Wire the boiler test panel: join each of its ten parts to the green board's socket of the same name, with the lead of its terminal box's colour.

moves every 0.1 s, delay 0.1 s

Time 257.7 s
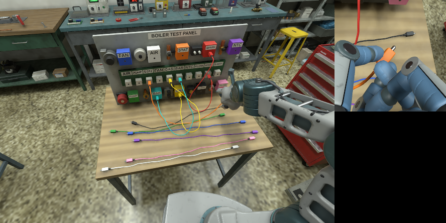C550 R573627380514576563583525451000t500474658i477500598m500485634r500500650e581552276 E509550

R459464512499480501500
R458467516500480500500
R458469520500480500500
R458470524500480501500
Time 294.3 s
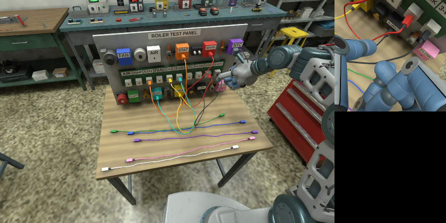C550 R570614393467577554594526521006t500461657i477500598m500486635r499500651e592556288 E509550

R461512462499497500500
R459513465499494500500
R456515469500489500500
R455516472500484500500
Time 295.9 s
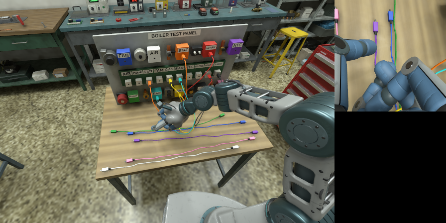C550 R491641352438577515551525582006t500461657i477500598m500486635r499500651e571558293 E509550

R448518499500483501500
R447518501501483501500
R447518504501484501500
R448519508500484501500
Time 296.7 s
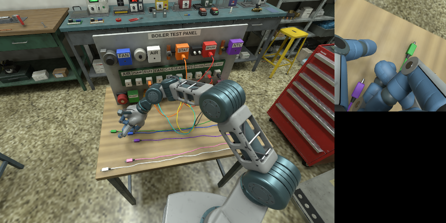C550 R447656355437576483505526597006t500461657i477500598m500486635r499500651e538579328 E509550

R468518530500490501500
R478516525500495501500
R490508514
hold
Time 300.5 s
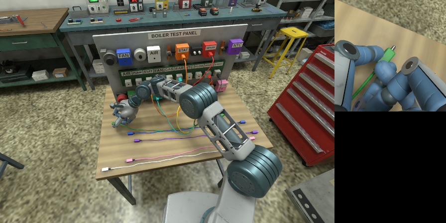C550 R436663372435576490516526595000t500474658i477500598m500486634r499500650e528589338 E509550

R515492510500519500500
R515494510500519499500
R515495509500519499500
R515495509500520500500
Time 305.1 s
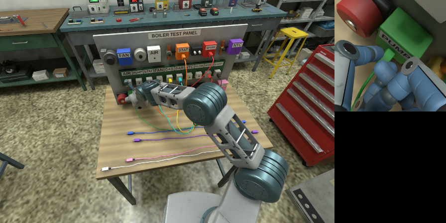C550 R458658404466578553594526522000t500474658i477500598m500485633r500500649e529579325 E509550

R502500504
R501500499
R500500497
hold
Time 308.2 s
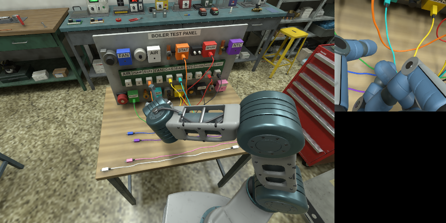C550 R499636365503576565589527464006t500461657i477500598m500486635r499500651e549558291 E509550

R556507486500519499500
R557509488500519499500
R556510492500519499500
R556511495500519499500
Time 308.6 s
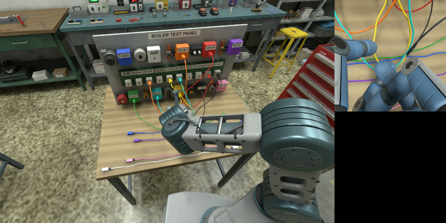C550 R523639359520576562577527442006t500461657i477500598m500486635r499500651e556556285 E509550

R556512498500519499500
R556513501499518499500
R555514505499514499500e510504499
R555515508500509499500
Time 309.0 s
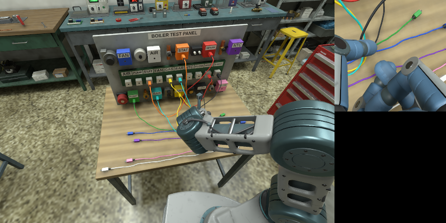C550 R547644357537576554559526423006t500461657i477500598m500486635r499500651e560556284 E509550

R554516511
R552518516
R548520523
R543521529
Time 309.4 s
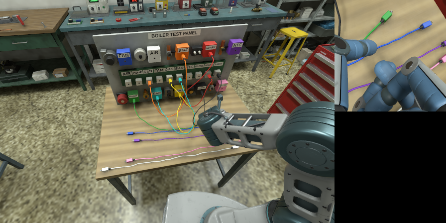C550 R569651362542575550553525419006t500461657i477500598m500486635r499500651e566557285 E509550

R531522539
R519523545
R505520542
R496515533
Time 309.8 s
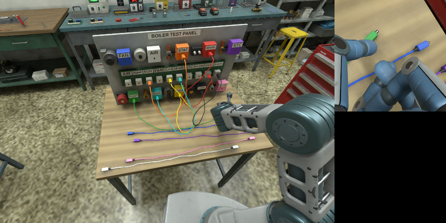C550 R584661377542576550552525419006t500461657i477500598m500486635r499500651e569563297 E509550

R493508519
hold
hold
R499499500
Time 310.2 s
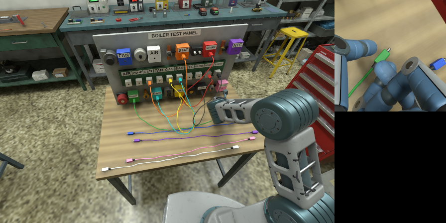C550 R583665386542576550553525419006t500461657i477500598m500486635r499500651e567567305 E509550

hold
hold
R502507501500499500500
R503514502500498500500
R503518501
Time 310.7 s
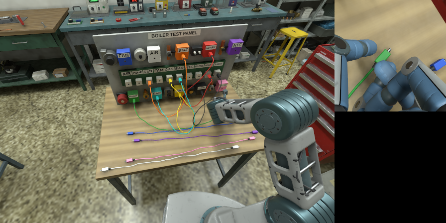C550 R583666386541575551553525419006t500461657i477500598m500486635r499500651e567567306 E509550

R502518500
R501511500
hold
hold
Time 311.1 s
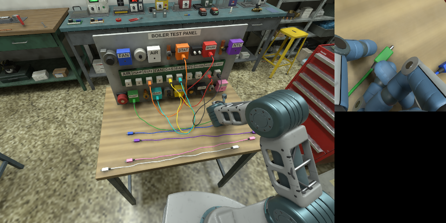C550 R584672386541575551554525420006t500461657i477500598m500486635r499500651e566571309 E509550

Rt500511500
Rt500513503
Rt500521497
Rt500527490
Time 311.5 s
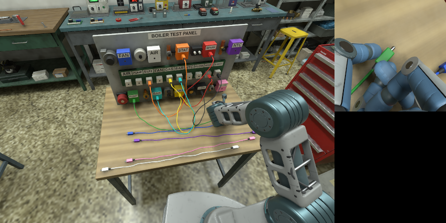C550 R584672387541575552554525420000t500469659i477500598m500486635r499500651e566571309 E509550

R500501500t500531484
Rr506500495
Rr508500493
Rr510500491
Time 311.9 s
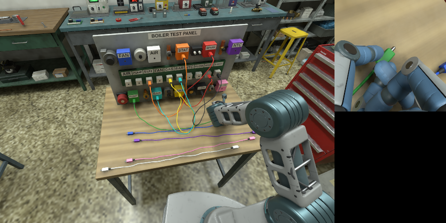C550 R584672387541575552554525420000t500474659i477500598m500486635r499500651e566571309 E509550

Rr512500490
Rr514500489
Rr515500488
hold
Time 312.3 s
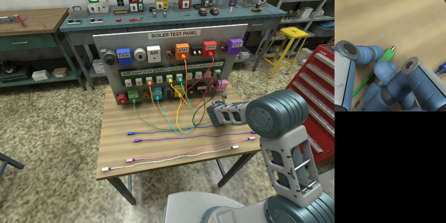C550 R584672387541575552554526420000t500474659i477500598m500485634r500500649e566571309 E509550

hold
hold
hold
hold
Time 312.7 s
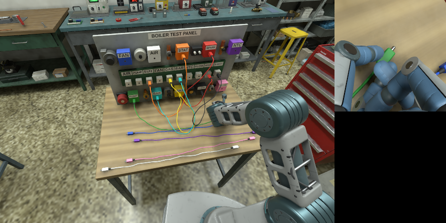C550 R584672387541575552554526420000t500474659i477500598m500485633r501500649e566571309 E509550

hold
hold
hold
hold
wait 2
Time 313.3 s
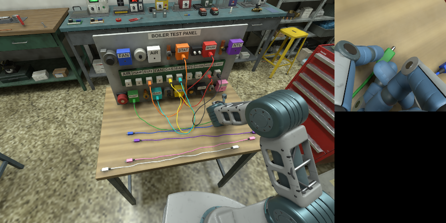C550 R584672387541575552554526420000t500474659i477500598m500485633r501500649e566571309 E509550

R501490493
R501479485500499500500
R500468475500492500500
R497466467500485500500
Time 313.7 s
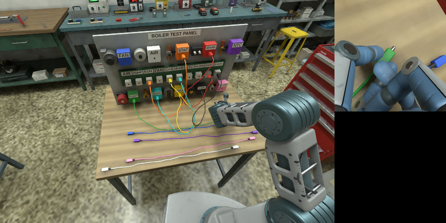C550 R584667382540575553556526421000t500474659i477500598m500485633r501500649e567567305 E509550

R493468462500481500500
R487471461500480500500
R481475462500480500500
R476477463499480500500
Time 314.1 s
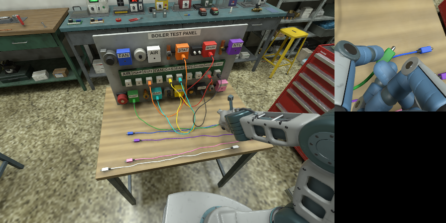C550 R579654367524575562575526439000t500474659i477500598m500484633r501500649e576555283 E509550

R472480465499480500500
R468482468500479500500e515492456
R464484472500479500500
R460484474500480500500
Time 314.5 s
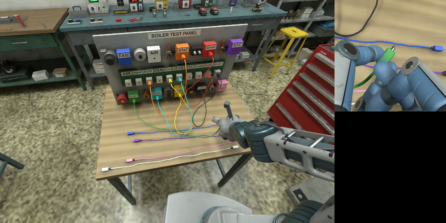C550 R567646353506575566590526463000t500474659i477500598m500484633r501500649e583550263 E509550

R458486478499480500500
R456487482500479500500
R453487486500479500500
R452488489500479500500
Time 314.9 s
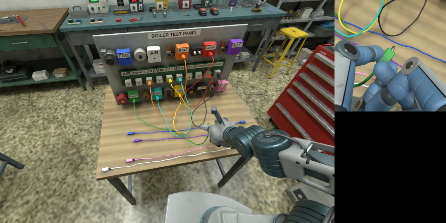C550 R548640344487575565596525491000t500474659i477500598m500484633r501500649e588549253 E509550

R451489494500480500500
R450490497500481501500
R447491501500486501500
R446491505500492500500
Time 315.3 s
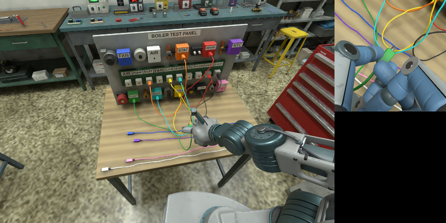C550 R527635341469574559595525518000t500474659i477500598m500484633r501500649e590549257 E509550

R444491510e477501539
R445492515e473501546
R447493522e468501547
R449493527e463502541
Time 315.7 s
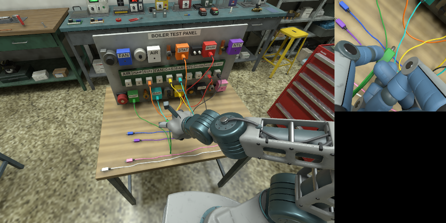C550 R504632346467575557594525522000t500474659i477500598m500484633r501500649e580549273 E509550

R452493532
R457494537
R463496542
R467497547
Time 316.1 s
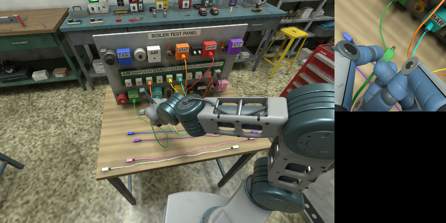C550 R484629360467575557594525522000t500474659i477500598m500484633r501500649e564551288 E509550

R473498551
R478498554
R484499556
R489500556
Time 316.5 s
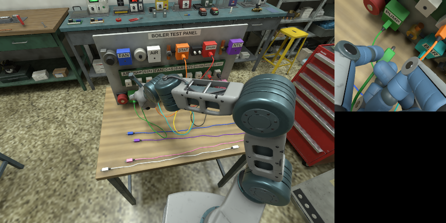C550 R473628382467575557594525522000t500474659i477500598m500484633r501500649e549556301 E509550

R494501548
R498501536
R501500519
R502500507
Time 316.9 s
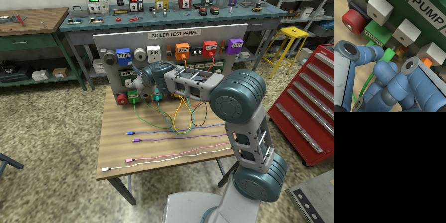C550 R470629399467575557594525522000t500474659i477500598m500484633r501500649e542561313 E509550

hold
R501500500
hold
hold
R500500503500499500500
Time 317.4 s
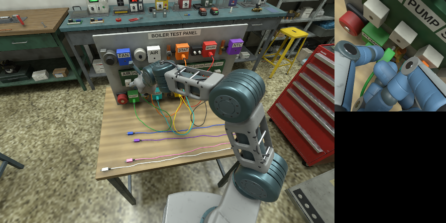C550 R470629400467574558594525522000t500474659i477500598m500484633r501500649e542561314 E509550

R499500507
R499500509
R498500508
R500500508
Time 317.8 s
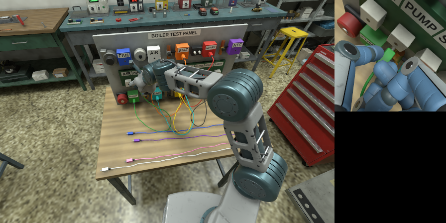C550 R470629402466575557594525523000t500474659i477500598m500484633r501500649e541562315 E509550

R500500507
R501500506
R501500505r502500499
Rr503500499
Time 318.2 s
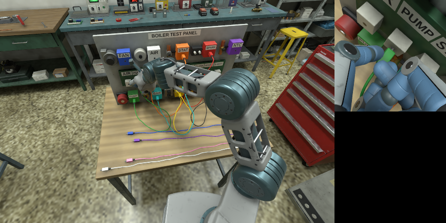C550 R470629404466575557594525523000t500474659i477500598m500484633r501500649e540563317 E509550

R501500504r504500498
Rr506500497
Rr508500496
R501501507r510500495
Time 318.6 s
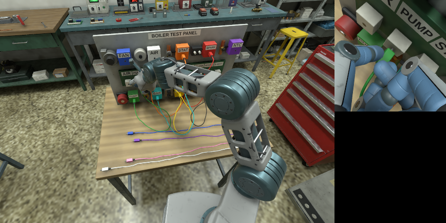C550 R470629405466575557594525524000t500474659i477500598m500485633r500500650e540563317 E509550

R501501509r511500493
R502501509
R502501508
hold
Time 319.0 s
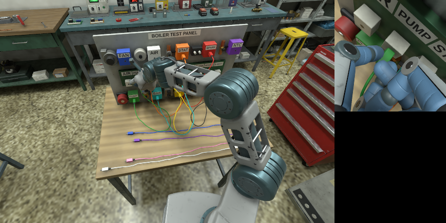C550 R470629406466575557594525524000t500474659i477500598m500485634r501500650e540563318 E509550

R503500508
hold
R503500509
R503501510
hold
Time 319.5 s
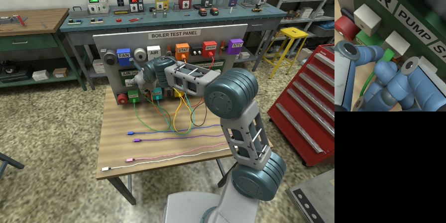C550 R470629406466575557594525524000t500474659i477500598m500485634r500500650e540563319 E509550

hold
R502500503
R501500498
R501499497
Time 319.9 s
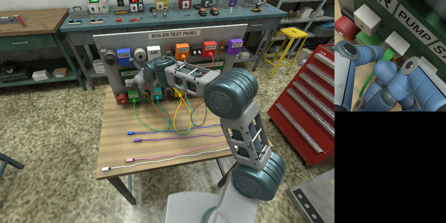C550 R470629406466575557594525524000t500474659i477500598m500485634r501500650e540563318 E509550

hold
hold
hold
Rt500492499r502500497
Rt500486497r503500495
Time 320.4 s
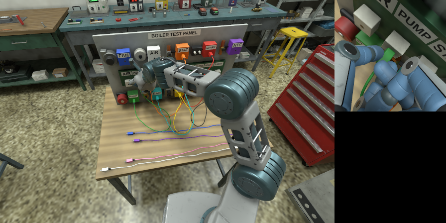C550 R470629405466574558594525523000t500474659i477500598m500485634r501500650e540563317 E509550

Rt500489495r503500496
Rt500484497r503500498
Rt500494501
Rt500499503
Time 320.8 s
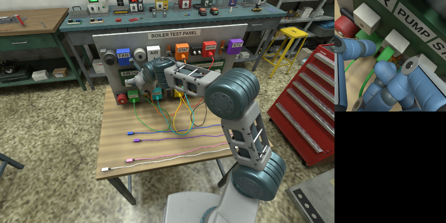C550 R470629405466574558594525523009t500457654i477500598m500485634r499500650e540562317 E509550

Rt500505503
Rt500504501
hold
hold
R501489495500498500500
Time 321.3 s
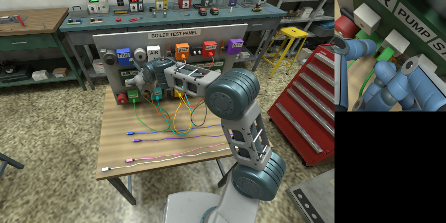C550 R470629405466574558594525523006t500460657i477500598m500486635r499500651e540562317 E509550

R503478490500495500500
R507472484500489500500
R509474479499483500500
R507482473499480500500
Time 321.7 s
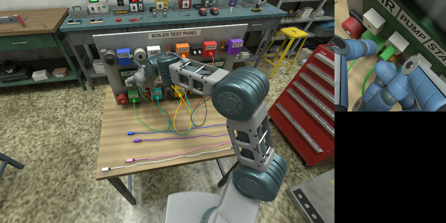C550 R471621401462574555592525531006t500461657i477500598m500486635r498500651e545559314 E509550

R503492468499480500500
R496502465499480500500
R491508466499480500500
R488512468499479500500
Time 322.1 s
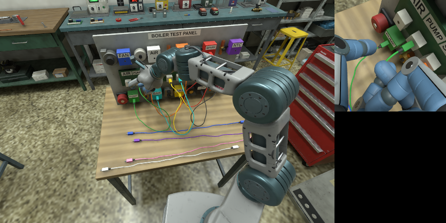C550 R472617388448575542580525555006t500461657i477500598m500486635r498500651e554556309 E509550

R486515470499479500500e503506503
R484518471499480500500
R482519472500480500500
R481521474500480500500
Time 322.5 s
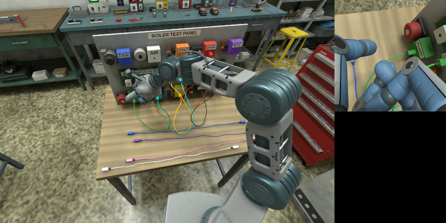C550 R465623374439575525561525575006t500461657i477500598m500486635r498500651e555558310 E509550

R482523476499480500500
R483525477499480500500
R483527479499479500500r504500498
R485531483500480500500
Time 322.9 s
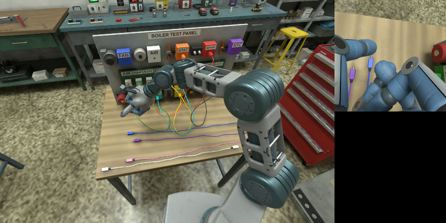C550 R458632363434575506536525590006t500461657i477500598m500486635r498500651e550561315 E509550

R488534488500480500500
R493536494500480501500
R498538501499480500500r504500497
R502538509499480500500e484536537
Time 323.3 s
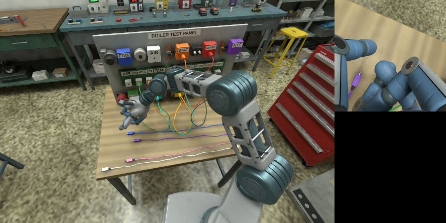C550 R453646357436575486509525597007t500461657i477500598m500486635r498500651e542570326 E509550

R504536514500481500500e485538537
R506531516500486500500e489534531
R505524515500492500500
R503514509500496500500
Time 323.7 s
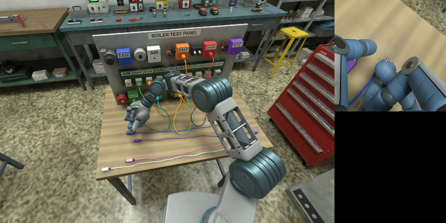C550 R454660361441575471485525596007t500461657i477500598m500486635r498500651e536584340 E509550

hold
hold
R500499500
hold
